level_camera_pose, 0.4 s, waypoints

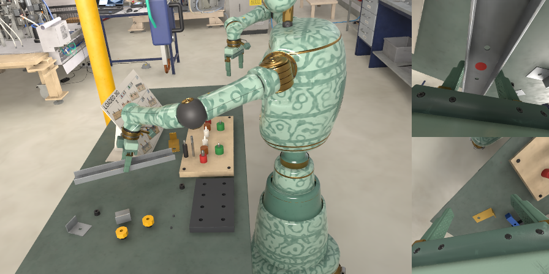R 96 615 1695, 0 100 0, -56 0 -83, 110. L -368 750 1118, -32 94 -10, 32 1 -95, 56. Base. Camera 1693, -4 50 86, 100 8 0
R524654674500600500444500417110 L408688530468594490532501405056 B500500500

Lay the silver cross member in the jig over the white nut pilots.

R524654674499600500444500417110 L426669543472594481556501417046
